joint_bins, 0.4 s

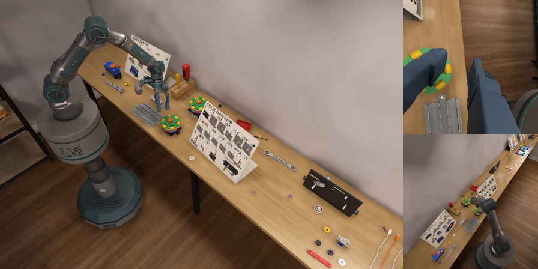R joints 80 40 103 -41 53 -70, -10 -533 1048, -54 4 -84, -27 94 22, 36. Torso joints 326. Base. Camera -1229 -625 2235, 64 -8 -77, -14 -99 -1

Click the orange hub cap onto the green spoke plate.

done
